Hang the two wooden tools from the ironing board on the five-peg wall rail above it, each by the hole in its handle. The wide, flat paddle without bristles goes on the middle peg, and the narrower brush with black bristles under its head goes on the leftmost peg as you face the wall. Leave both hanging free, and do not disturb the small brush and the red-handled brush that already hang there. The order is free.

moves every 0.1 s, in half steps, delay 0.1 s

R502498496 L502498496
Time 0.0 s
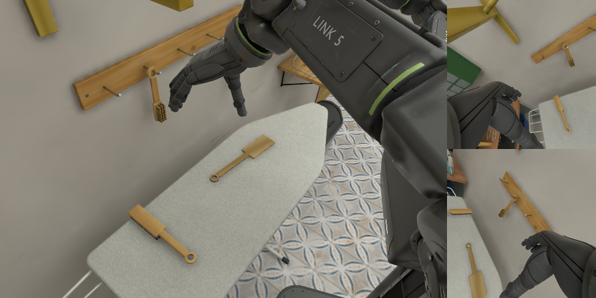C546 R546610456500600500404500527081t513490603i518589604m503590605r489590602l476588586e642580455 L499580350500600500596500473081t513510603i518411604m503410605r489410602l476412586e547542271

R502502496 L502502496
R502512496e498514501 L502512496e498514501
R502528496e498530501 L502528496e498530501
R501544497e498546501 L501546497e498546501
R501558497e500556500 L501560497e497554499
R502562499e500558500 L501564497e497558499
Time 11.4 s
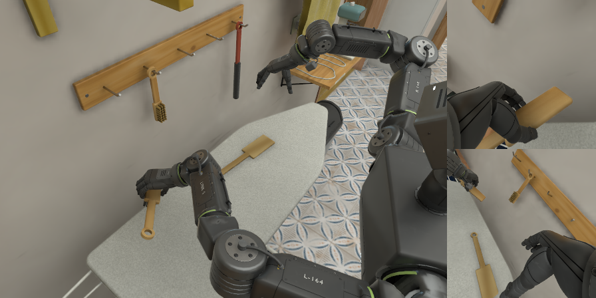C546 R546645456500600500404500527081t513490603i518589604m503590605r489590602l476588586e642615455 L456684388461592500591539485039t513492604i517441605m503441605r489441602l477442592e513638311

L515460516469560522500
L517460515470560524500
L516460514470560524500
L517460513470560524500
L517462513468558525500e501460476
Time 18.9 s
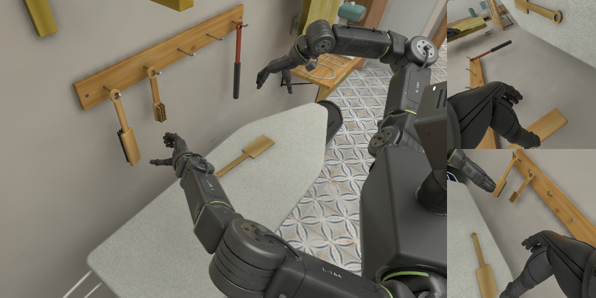C546 R546645456500600500404500527081t513490603i518589604m503590605r489590602l476588586e642615455 L462666405412534534462494408068t513501604i517420605m504421605r489420602l477419589e515618304

hold
R501510497500502500500t500501500i500499500m500499500r500499500
R496524498500506500500
R490550499500512500500
R486572500499518503500
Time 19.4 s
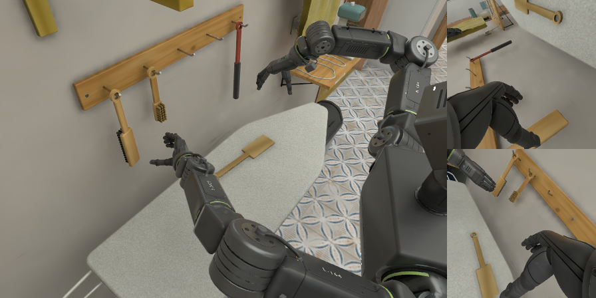C546 R546646456500600500404500528081t513491603i518588604m503589605r489589602l476588586e642616455 L462666405412534534462494408068t513501604i517420605m504421605r489420602l477419589e515617304

R481598500499522503500l500499500
R477616501499526503500
R477628501499528503500
R477632501498530504500l500499501
R477632501498532504500
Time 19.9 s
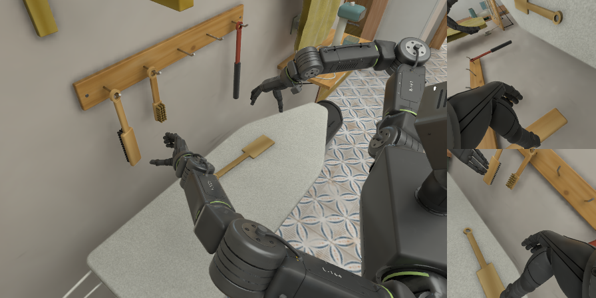C546 R541665457499600499409500542081t513491603i518588604m503589605r489589602l476587586e638618458 L462666405412534534462494408068t513501604i517420605m504421605r489420602l477419589e515617304

R475632502498534504500
R475632502498536504500l500501500
R475630502498538504500
R478622499498534504500
R483612499498528501500
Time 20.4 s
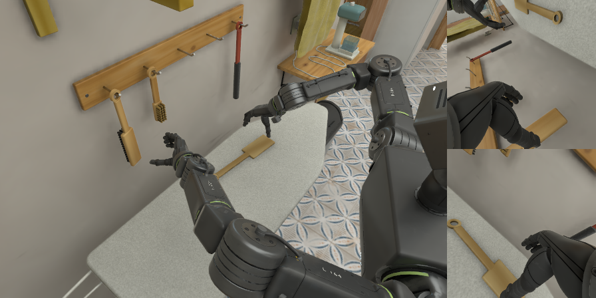C546 R536692458497600497421499562081t513491603i518588604m503589605r489589602l476586587e629637464 L462666405412534534462494408068t513501604i517420605m504421605r489420602l477419589e515617304

R489596498498520501500
R493576497
R498552497500506500500
R501532497
R502518499
